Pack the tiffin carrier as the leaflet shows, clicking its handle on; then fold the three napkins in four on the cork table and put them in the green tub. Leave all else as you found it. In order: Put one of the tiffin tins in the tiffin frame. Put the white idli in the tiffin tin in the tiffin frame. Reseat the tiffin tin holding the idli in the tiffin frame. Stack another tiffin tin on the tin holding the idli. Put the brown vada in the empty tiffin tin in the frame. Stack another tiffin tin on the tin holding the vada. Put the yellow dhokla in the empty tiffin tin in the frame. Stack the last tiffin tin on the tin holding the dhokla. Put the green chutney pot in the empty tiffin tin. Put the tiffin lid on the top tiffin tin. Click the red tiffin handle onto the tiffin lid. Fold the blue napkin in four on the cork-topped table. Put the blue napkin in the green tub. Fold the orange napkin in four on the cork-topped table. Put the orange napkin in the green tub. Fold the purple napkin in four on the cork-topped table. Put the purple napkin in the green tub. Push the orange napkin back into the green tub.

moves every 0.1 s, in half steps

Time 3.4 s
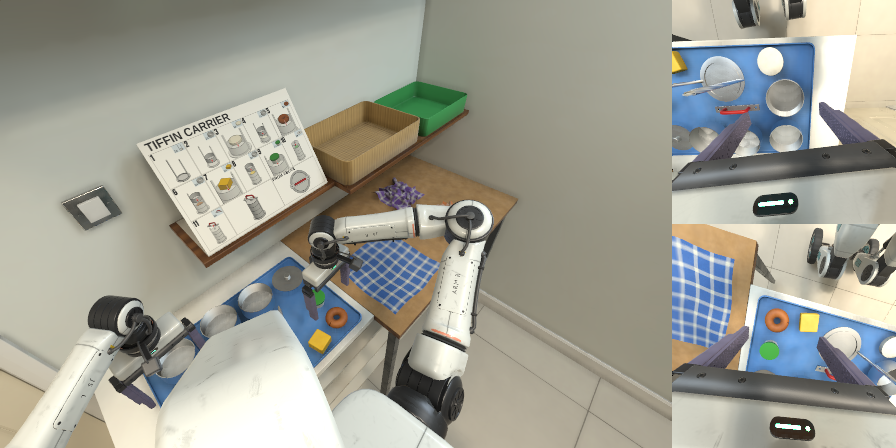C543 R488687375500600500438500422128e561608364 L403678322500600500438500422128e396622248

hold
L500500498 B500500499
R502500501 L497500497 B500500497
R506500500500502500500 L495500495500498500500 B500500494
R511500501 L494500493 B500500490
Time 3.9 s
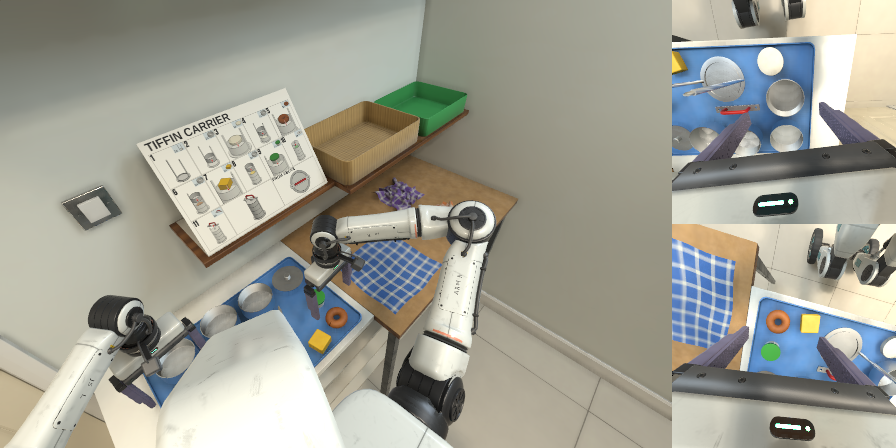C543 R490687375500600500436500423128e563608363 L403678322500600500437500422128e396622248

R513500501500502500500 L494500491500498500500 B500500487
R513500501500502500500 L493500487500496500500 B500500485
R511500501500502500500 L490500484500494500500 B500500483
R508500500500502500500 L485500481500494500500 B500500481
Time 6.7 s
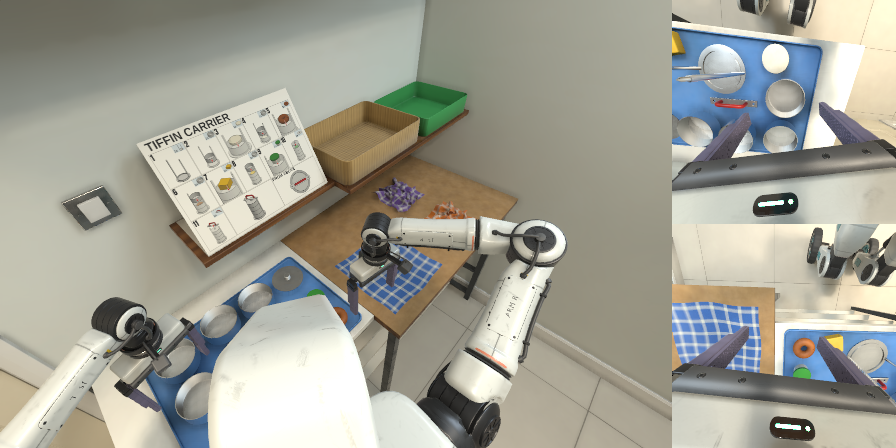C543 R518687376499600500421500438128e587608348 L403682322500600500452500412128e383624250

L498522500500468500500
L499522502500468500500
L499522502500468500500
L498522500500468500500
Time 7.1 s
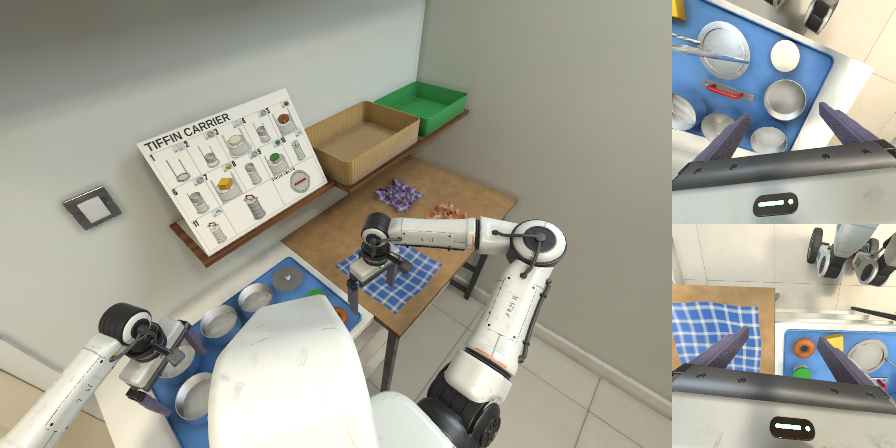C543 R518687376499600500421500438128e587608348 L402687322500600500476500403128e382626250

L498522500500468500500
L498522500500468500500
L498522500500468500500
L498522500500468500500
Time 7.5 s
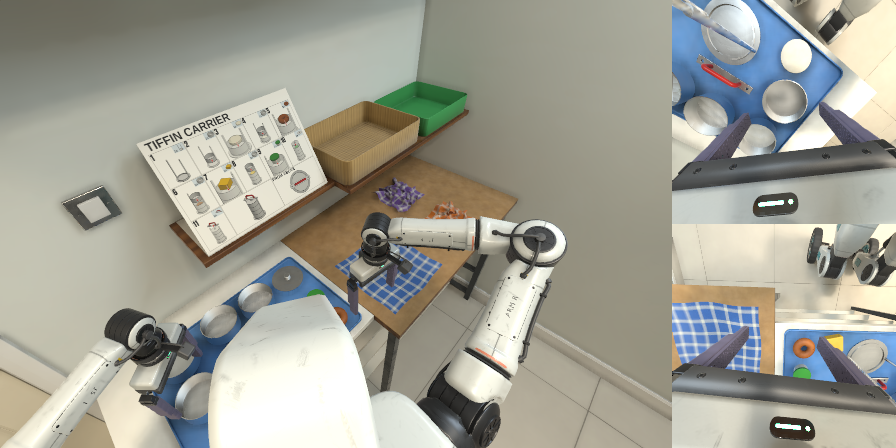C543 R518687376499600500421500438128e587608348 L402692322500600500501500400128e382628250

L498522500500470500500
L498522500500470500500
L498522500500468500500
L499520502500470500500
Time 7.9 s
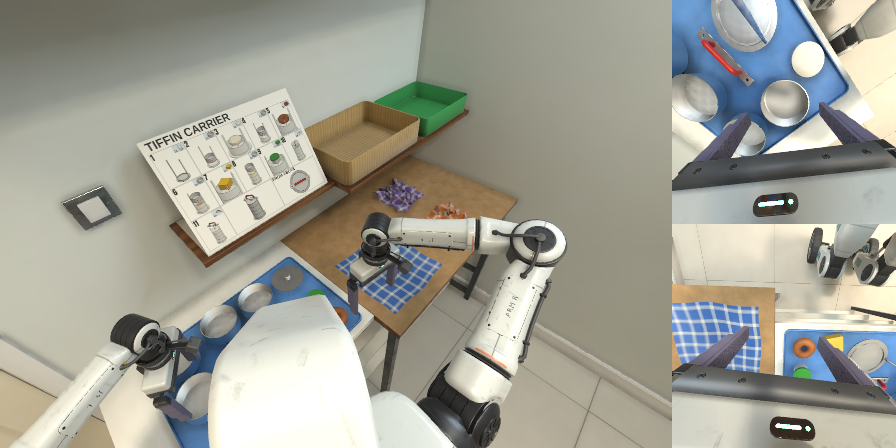C543 R518687376499600500421500438128e587608348 L402697323500600500525500403128e382630250

L499518502500474500500
L498514500500482500500e500500500
L498508500500490500500e499498496
L500502500e500498498
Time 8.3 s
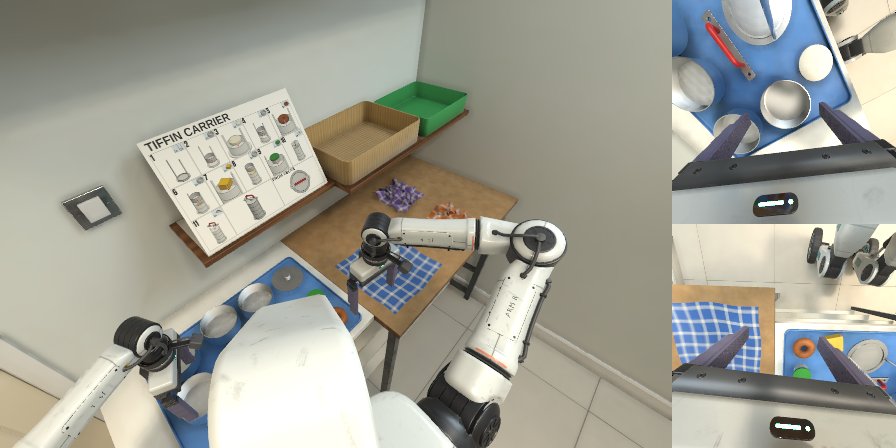C543 R518687376499600500421500438128e587608348 L401699323500600500536500407128e382630250

L500500500500498500500
L500500500
hold
hold
L500508500
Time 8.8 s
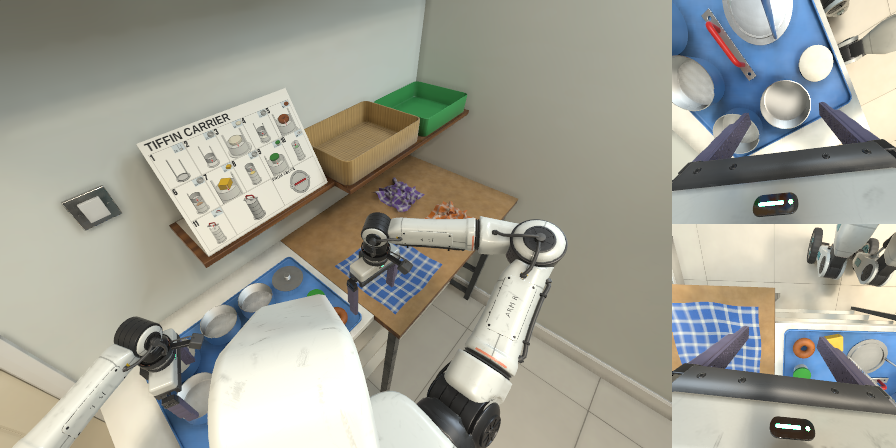C543 R518687376499600500421500438128e587608348 L401699323500600500537500407128e382630250

L500518498
L500528498
L500538498
L501544498500498500500
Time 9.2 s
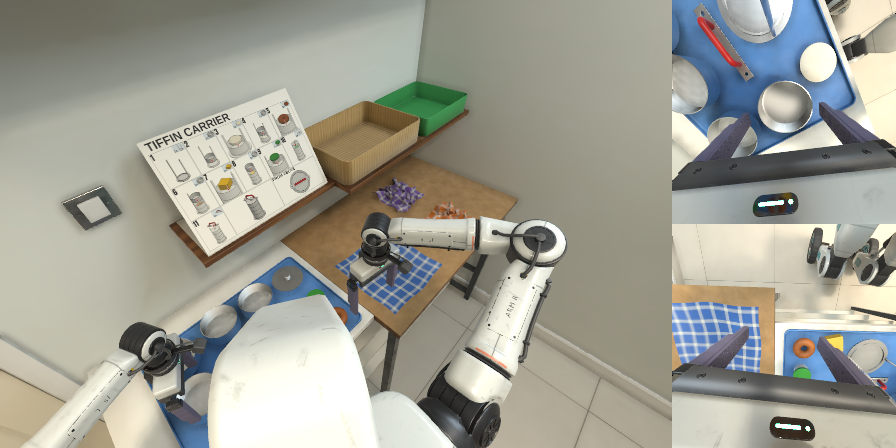C543 R518687376499600500421500438128e587608348 L401705323500600500537500407128e381633250

L501544498
L500542498
L500536498
L500526500
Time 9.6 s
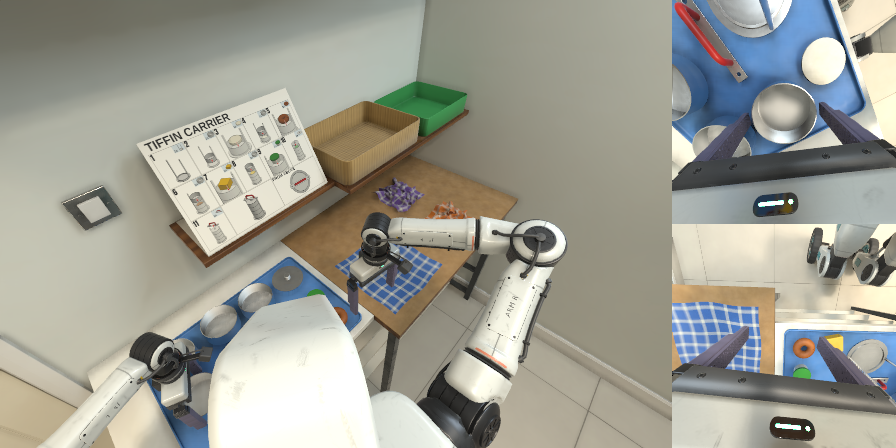C543 R518687376499600500421500438128e587608348 L401715322500600500538500407128e381638251

L500516500
L500508500
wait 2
L500500500500500500495
hold
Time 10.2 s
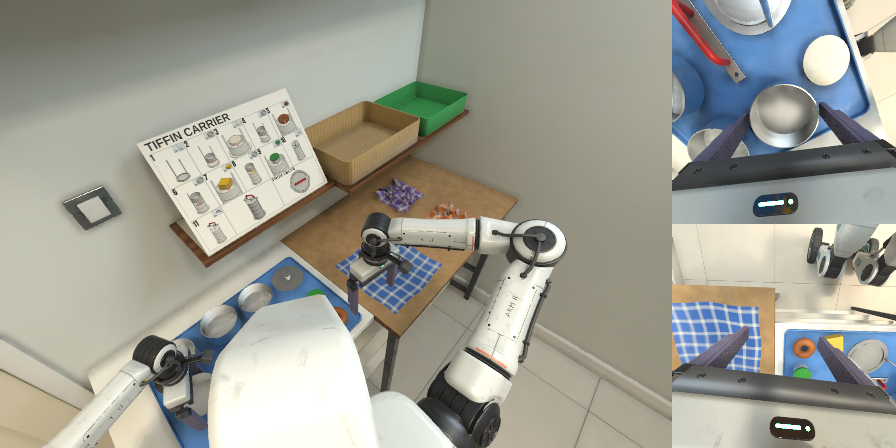C543 R518687376499600500421500438128e587608348 L401717322500600500538500407128e381639251

hold
hold
L500500502500500500495
hold
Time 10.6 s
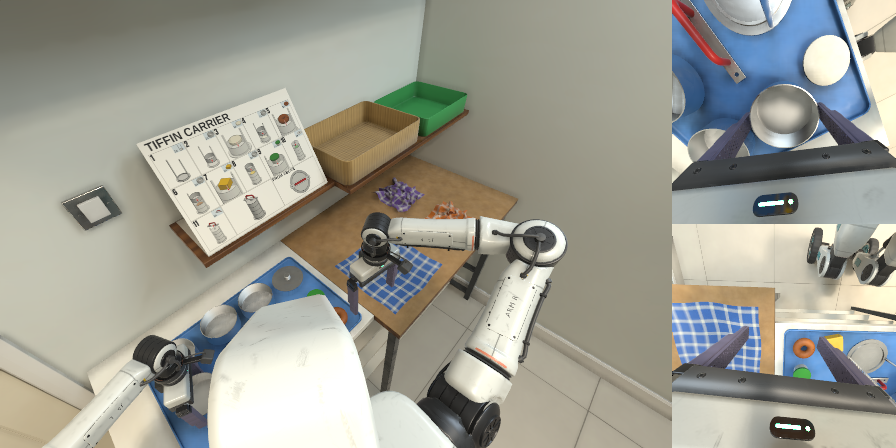C543 R518687376499600500421500438128e587608348 L401717322500600500538500407118e381639251

L500500500500500500495
hold
L500500500500500500495
hold
L500500500500500500495
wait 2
L500484500500500500504
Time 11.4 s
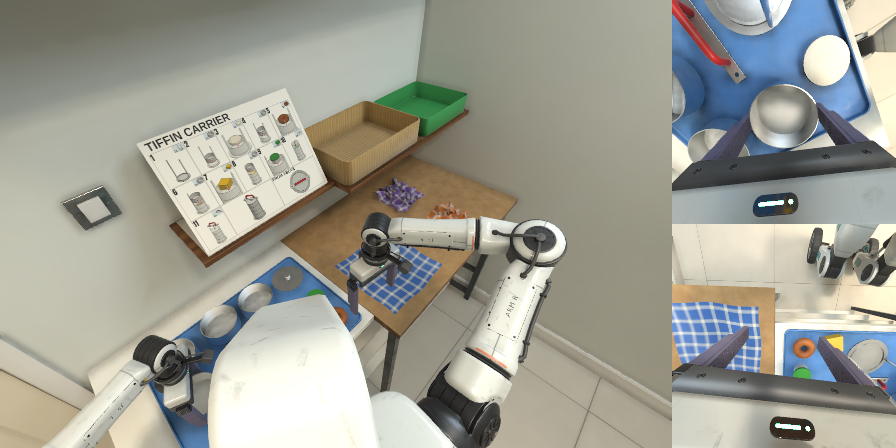C543 R518687376499600500421500438128e587608348 L401717322500600500538500407112e381639251

L500464500
L500440500
L500424500
L502414501
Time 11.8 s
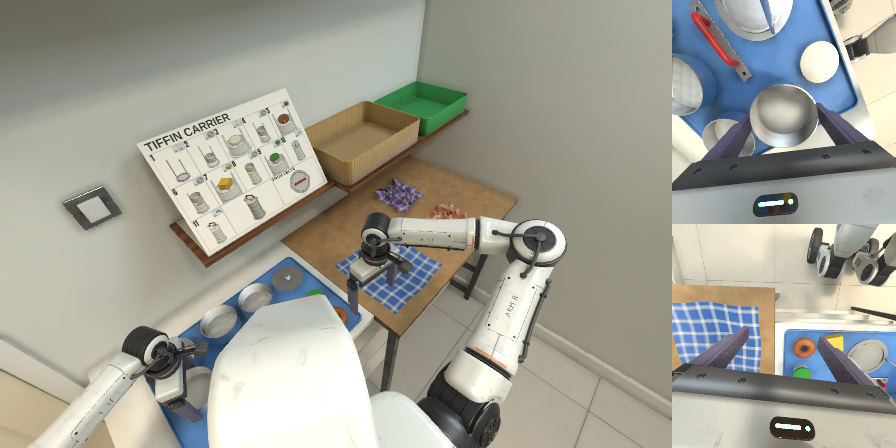C543 R518687376499600500421500438128e587608348 L401705322500600500538500407112e381633250

L507412502e508454500
L511410503
L512410505
L514410507
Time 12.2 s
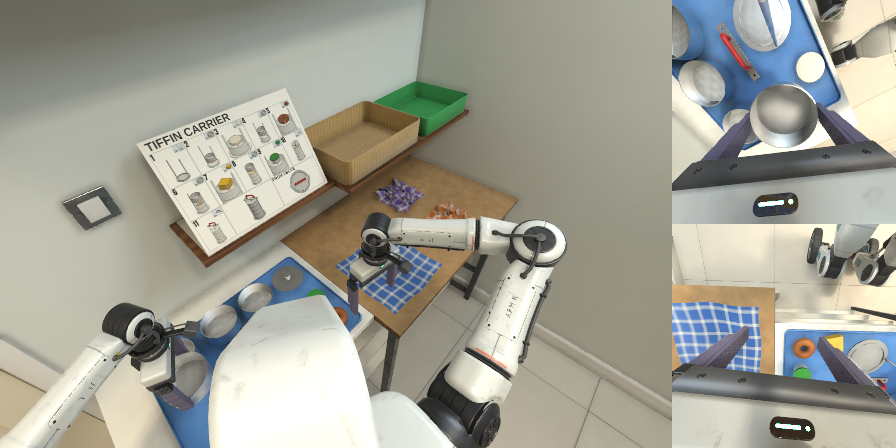C543 R518687376500600500421500438128e587608348 L403685323500600500538500407112e383624251

L514410507
L516412506
L516414508
L524422513
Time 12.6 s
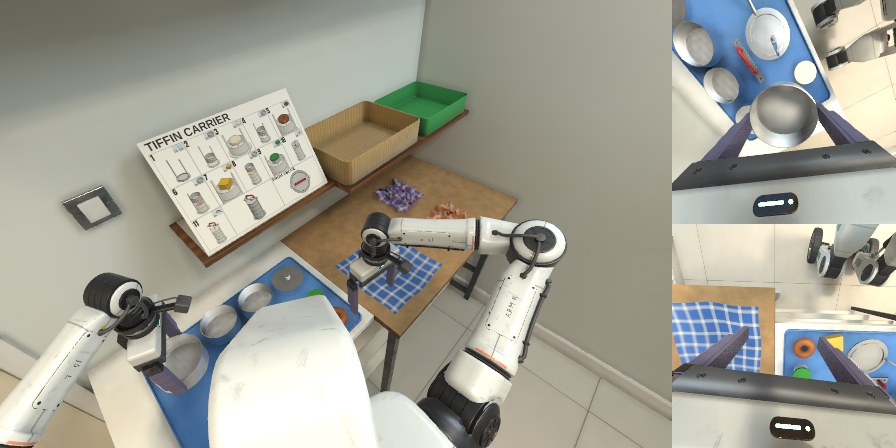C543 R518687376500600500421500438128e587608348 L407665325500600500538500407112e388615254

L533436518e536452520
L548456527e544452526
L561476536e546470536
L570492542
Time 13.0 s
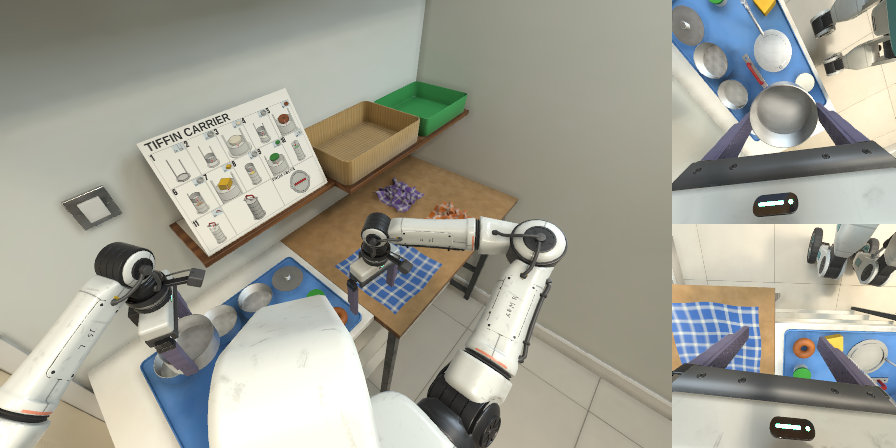C543 R518687376500600500421500438128e587608348 L417655330500600499538499407112e397606261

L575498545
L580498546
L578500547
L572500542
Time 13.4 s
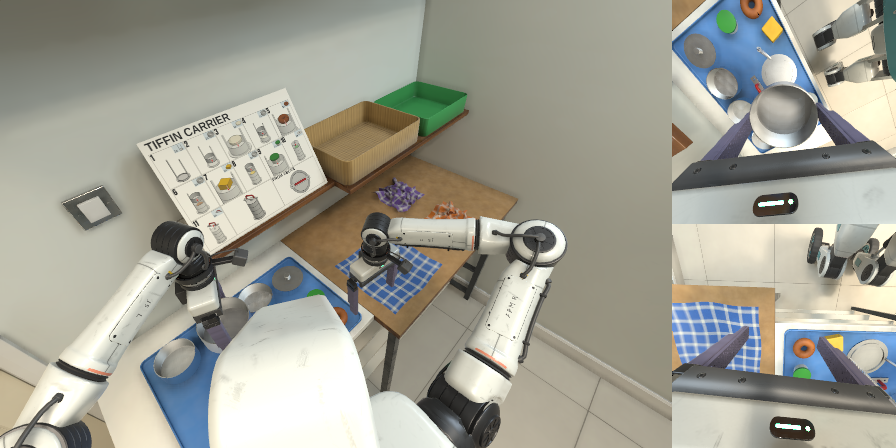C543 R518687376500600500421500438128e587608348 L434654340500600499538499407112e410605272

L563500536
L546500528
L529500517
L512500507
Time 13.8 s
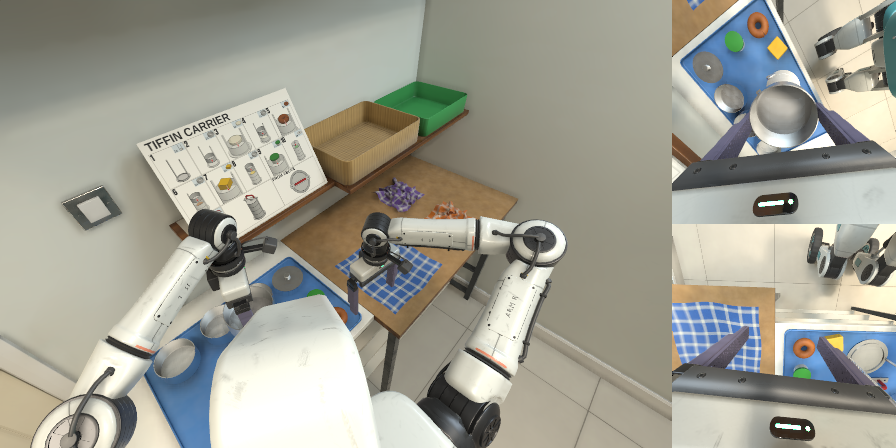C543 R518687376500600500421500438128e587608348 L445654346500600499538500407112e420606279

L502498501
hold
hold
L500508500
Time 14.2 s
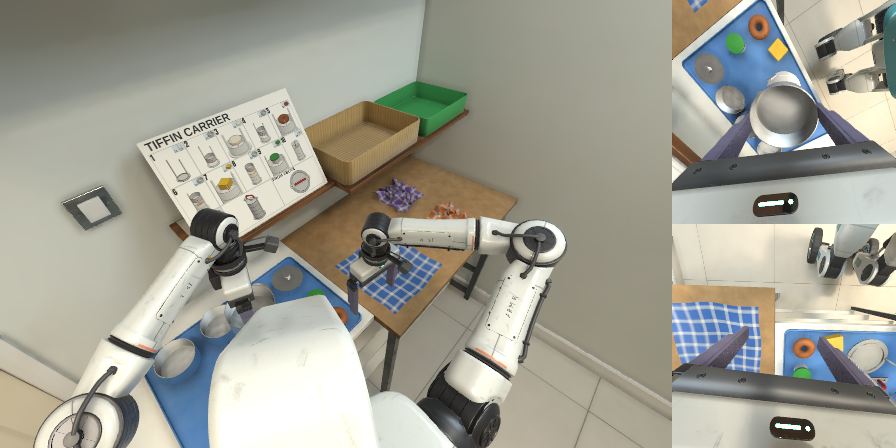C543 R518687376499600500421500438128e587608348 L446654347500600500538500407112e420606279

L500518500
L498528500
L500536500
L500542500
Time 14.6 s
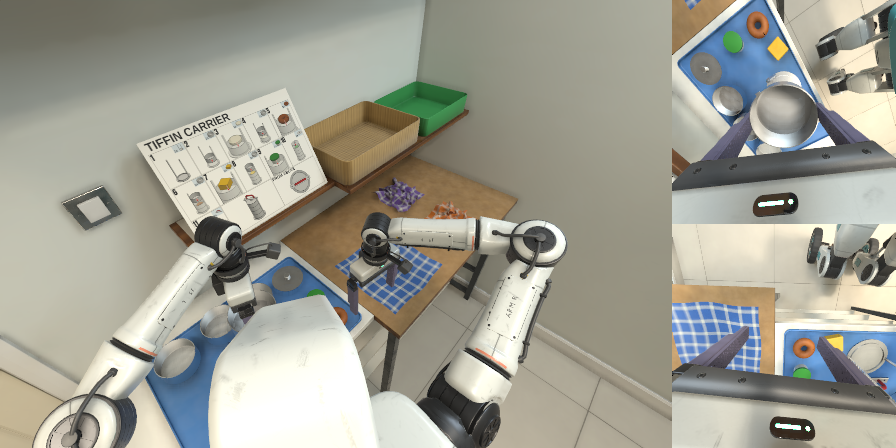C543 R518687376499600500421500438128e587608348 L446660347500600500538500407112e418608279

L500544500
L500546500
L500544500
L500544500
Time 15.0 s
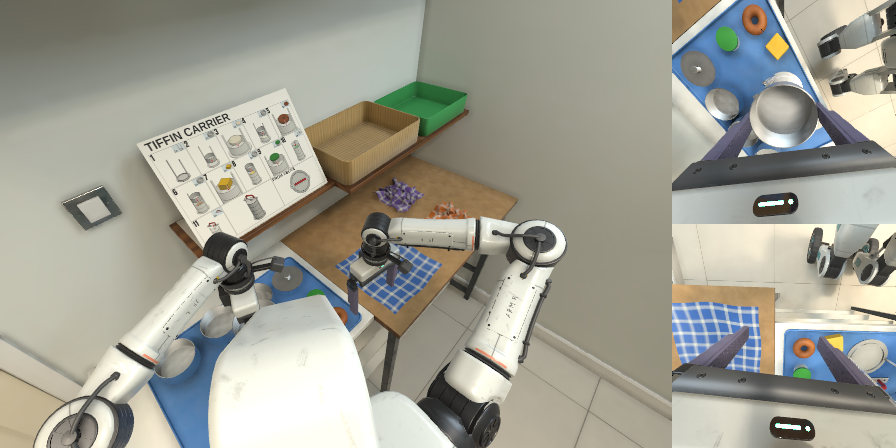C543 R518687376499600500421500438128e587608348 L446670347500600500538500407112e415613279

L500544500
L502544500
L500544500e492512500
L500544500
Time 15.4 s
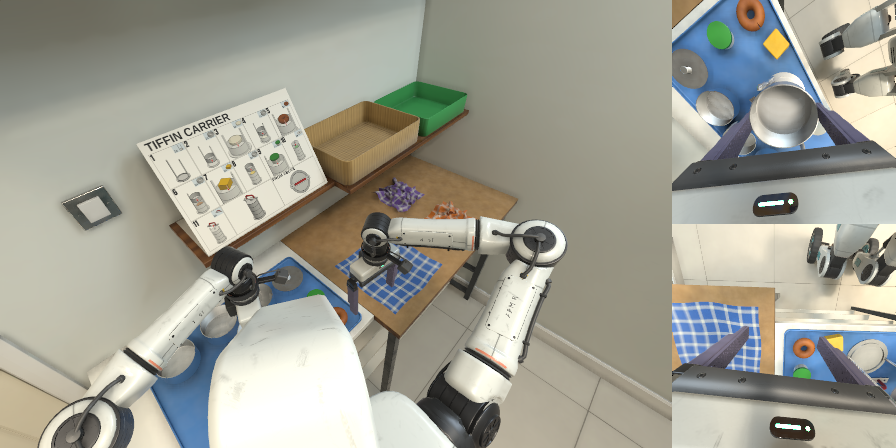C543 R518687376499600500421499438128e587608348 L446680347500600500538500407112e412616280

L500544500
L500540500
L500534500
L500524500
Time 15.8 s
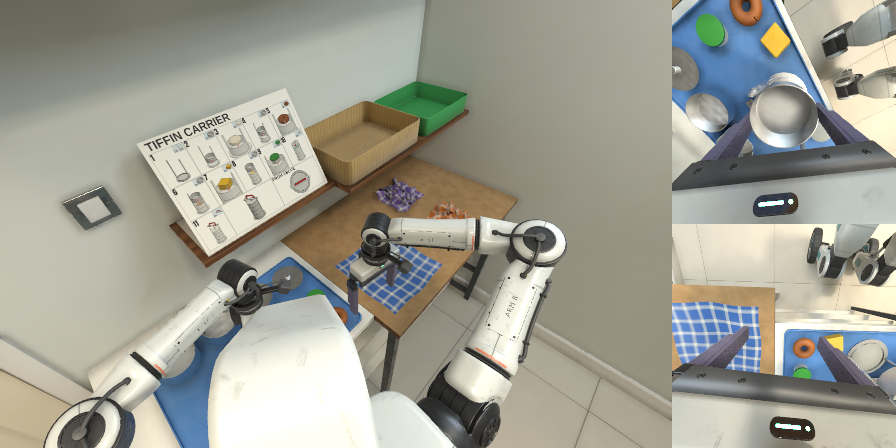C543 R518687376499600500421500438128e587608348 L446689347500600500538500407112e411620280

L500516500
L500508500
hold
hold
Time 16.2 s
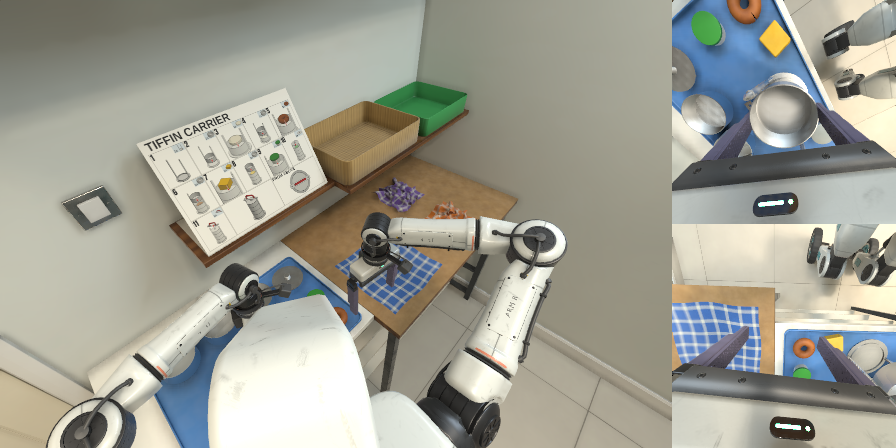C543 R518687376499600500421500438128e587608348 L446692347500600500538500407112e411622281

L500504500
L500512500
L500522500
L500528500
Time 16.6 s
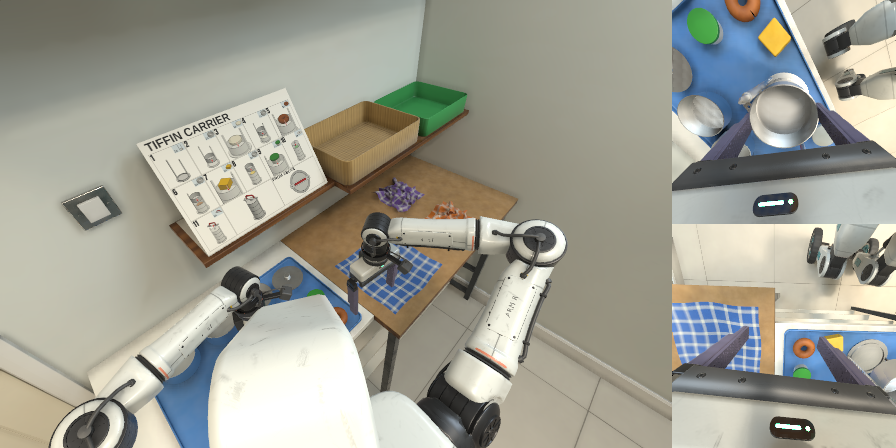C543 R518687376499600500421500438128e587608348 L446695347500600500538500407112e410623281

L500532500
L500534500
L500534500
L500534500
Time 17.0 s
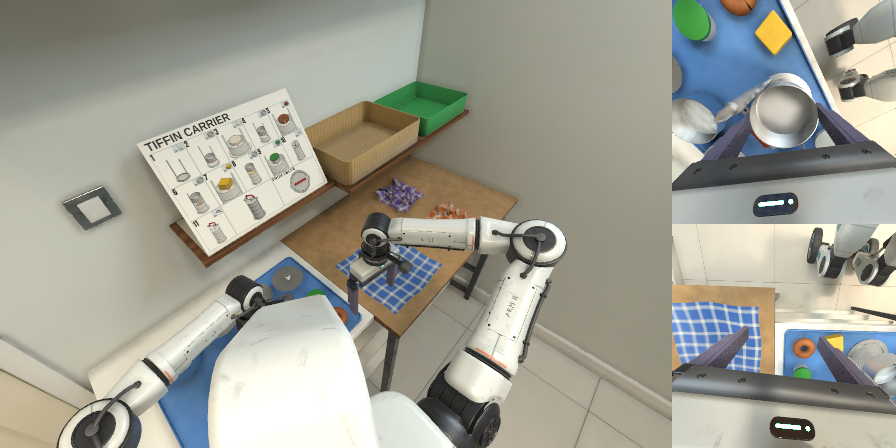C543 R518687376499600500421500438128e587608348 L446703347500600500538500407112e410627282

L500534500
L500534500
L502532500
L500528500
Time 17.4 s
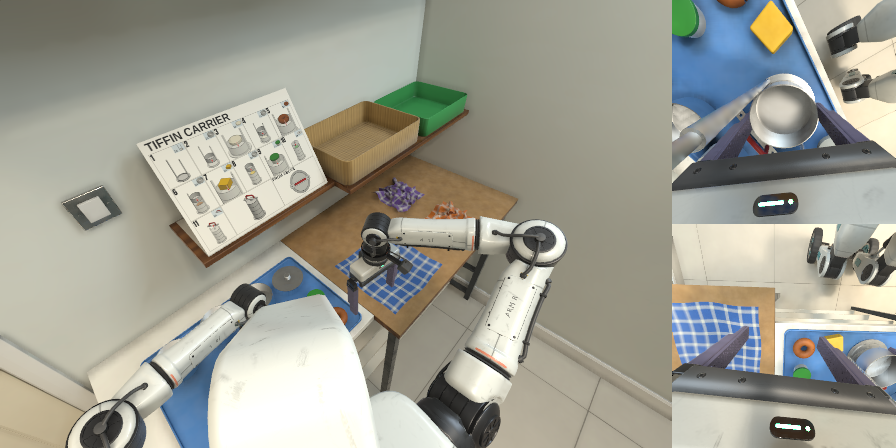C543 R518687376499600500421500438128e587608348 L446711347500600500538500407112e410631282

L500520500
L500512500
hold
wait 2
L500502500
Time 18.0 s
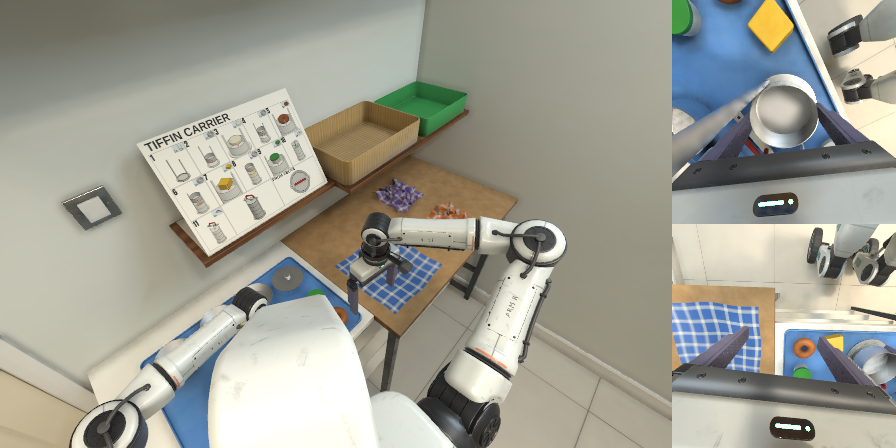C543 R518687376499600500421500438128e587608348 L446713347500600500538500407112e410632282

L500504500
L498508500
L498510499
L500510498
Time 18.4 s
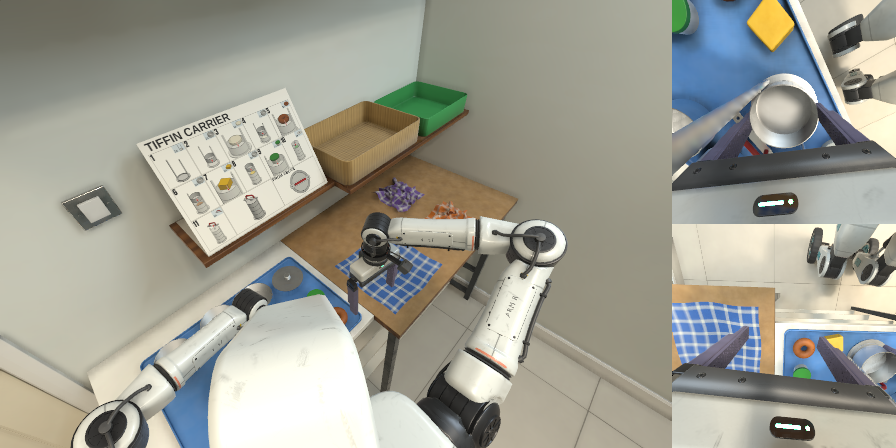C543 R518687376499600500421500438128e587608348 L446715347500600500538500407112e410633283

L500510500
L500508500
L500504500
hold
L500504500
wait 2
L500502500500500500516
hold
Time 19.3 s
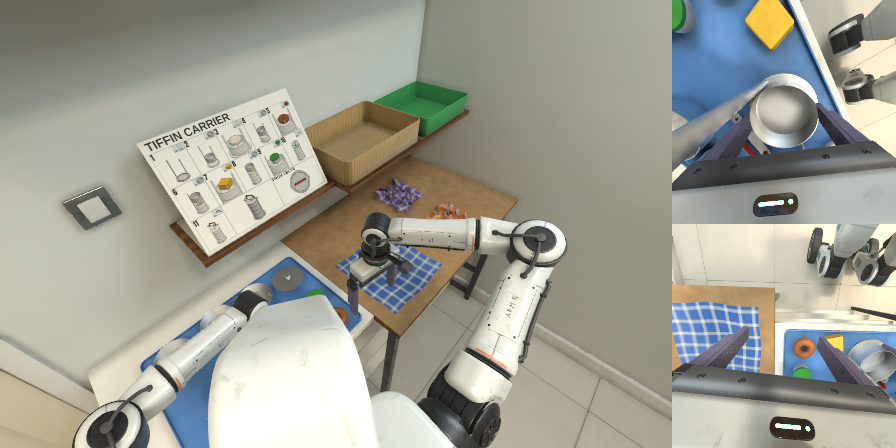C543 R518687376499600500421500438128e587608348 L446716347500600500538500407112e410634283

L500500500
hold
hold
hold
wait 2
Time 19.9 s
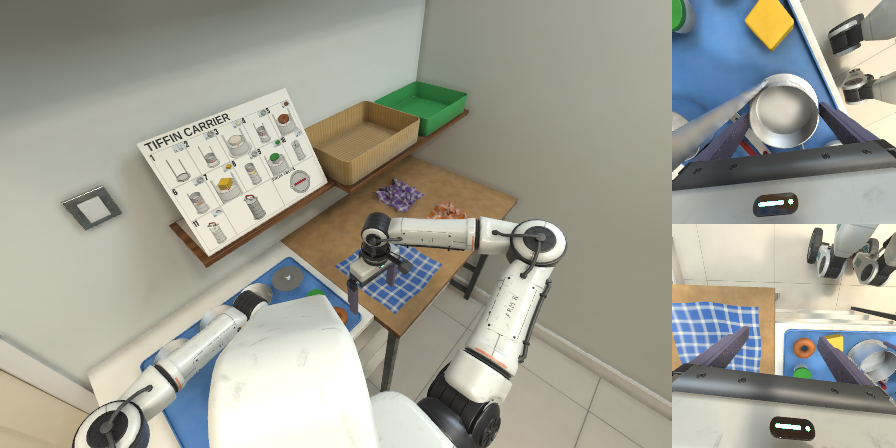C543 R518687376499600500421500438128e587608348 L446716347500600500538500407128e410634283

L500484500
L500464500
L500442500
L500424500
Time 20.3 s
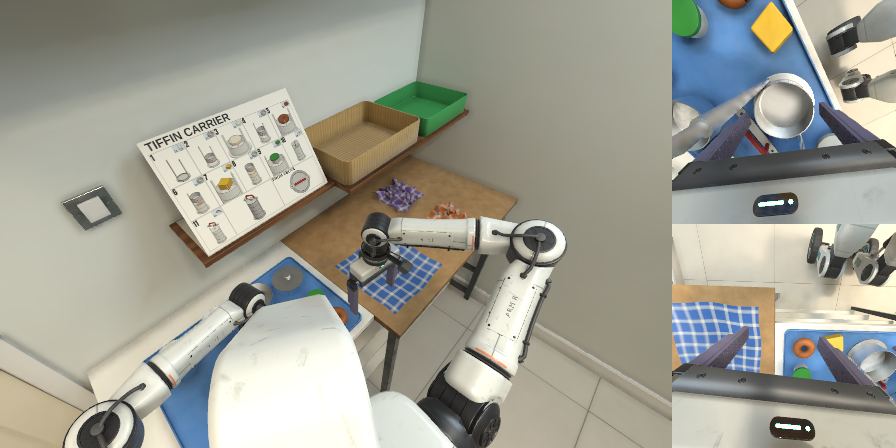C543 R518687376499600500421500438128e587608348 L446706347500600500538500407128e409630282

L500412500
L500408500
L500408500
L500408500
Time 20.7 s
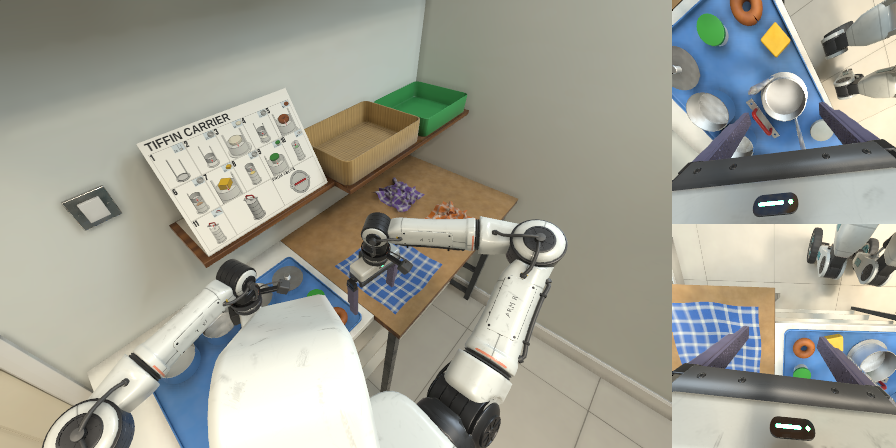C543 R518687376499600500421500438128e587608348 L446686347500600500538500407128e411621280

L500408498
L497412495e514456488
L488428478500504500500e497458478
L478446460500508500495
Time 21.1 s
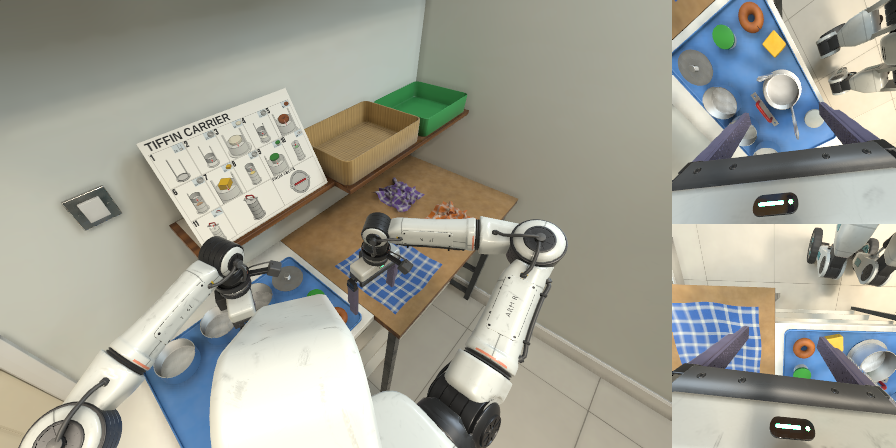C543 R518687376499600500421499438128e587608348 L444668343500600500536500407128e412611277

L464466439500510500500
L457480428500512500500
L460492430500516500500
L466504438498522500500
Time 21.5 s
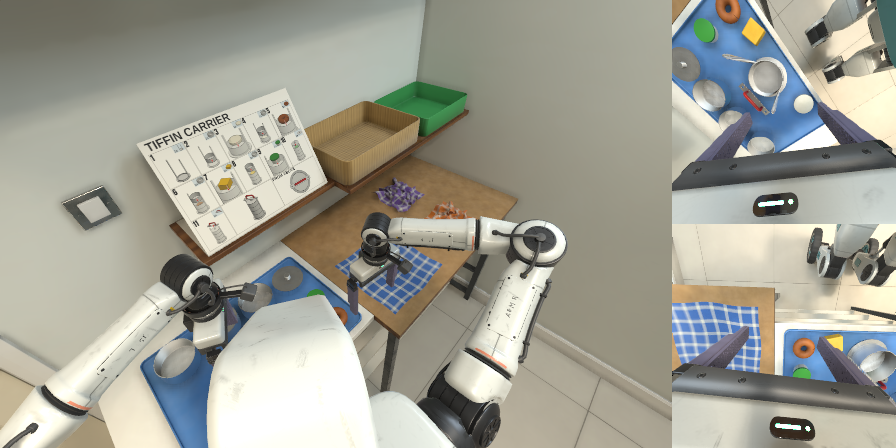C543 R518687376499600500421499438128e587608348 L435664328500600501525501403123e400608265

L473514449498528500495
L479522458498530499500
L480524462498532499495
L480524462498532500500
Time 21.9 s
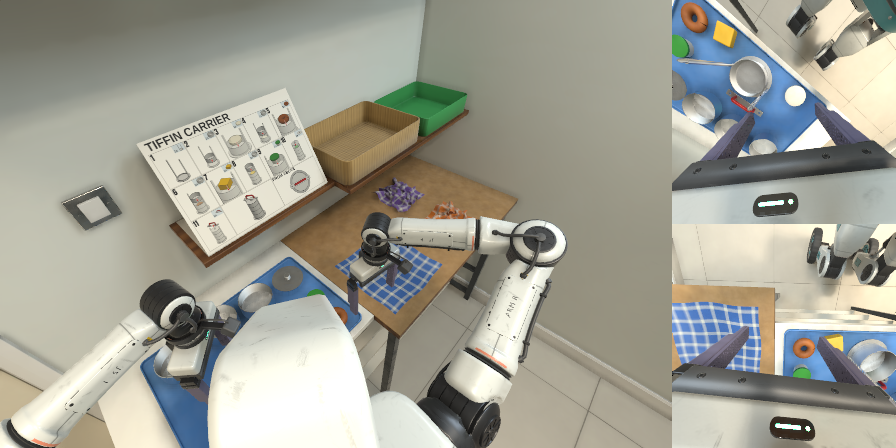C543 R518687376499600500421499438128e587608348 L430668319500600501501501400113e391612256

L480524462498532500495
L482526461498532500500
L484532467500530500495
L487544474500526500500
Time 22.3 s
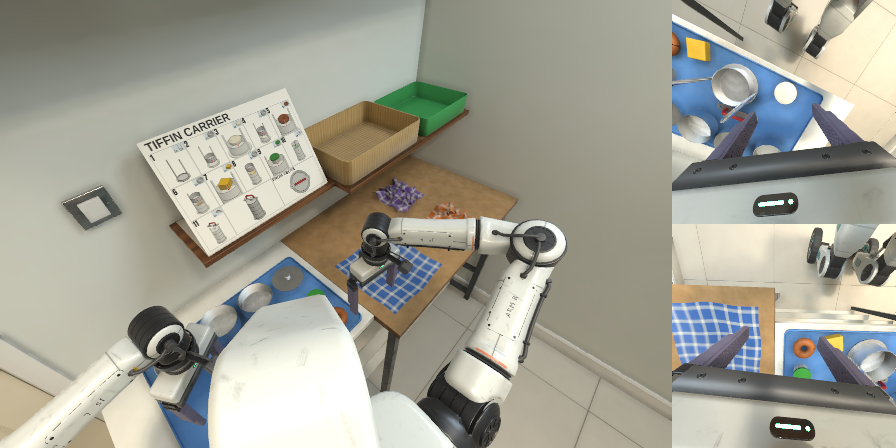C543 R518687376499600500421499438128e587608348 L426675311500600501477501403103e385616249

L492564485498516500496e485528489
L499582496498508500494e490530500
L502590501500506500500
L502590501500504500500
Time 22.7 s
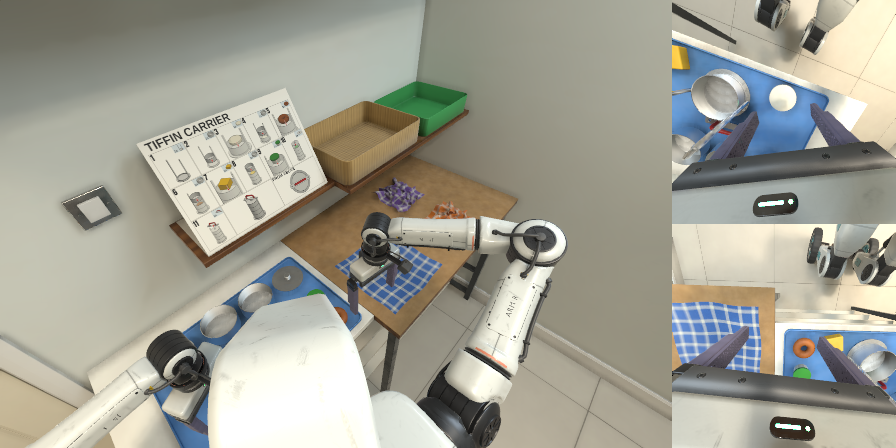C543 R518687376499600500421500438128e587608348 L426694310500600500470500405097e382624249

L502584501500504500500
L503574503500504500500
L503554503500504500500
L500534502
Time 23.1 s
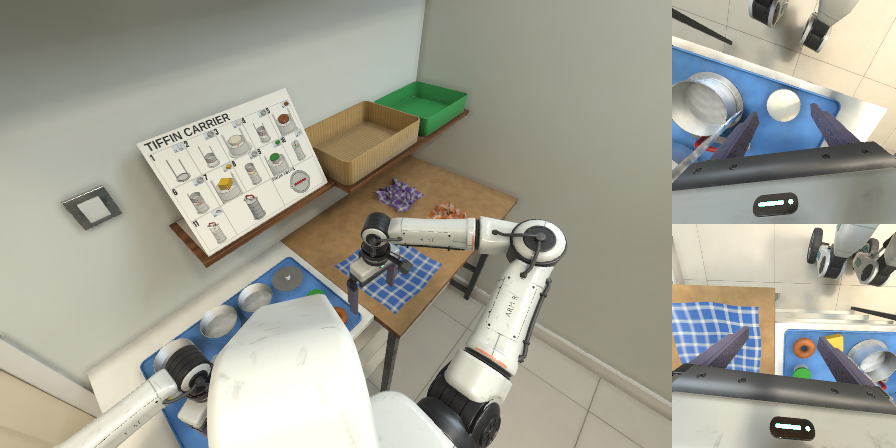C543 R518687376499600500421500438128e587608348 L426708311500600500467500405097e382632251

L500516500
L500504500
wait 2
L500508500
L500518500
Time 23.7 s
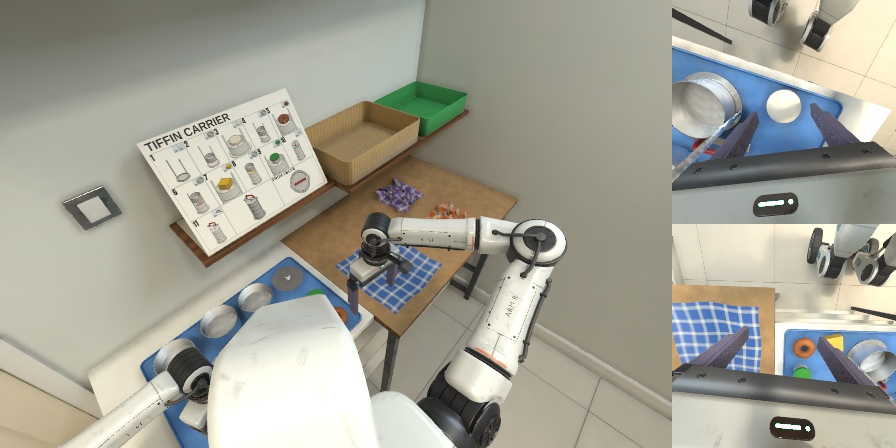C543 R518687376499600500421500438128e587608348 L426710311500600500468500405097e381634251

L500530500
L500538500
L500540500
L500538500e501514504
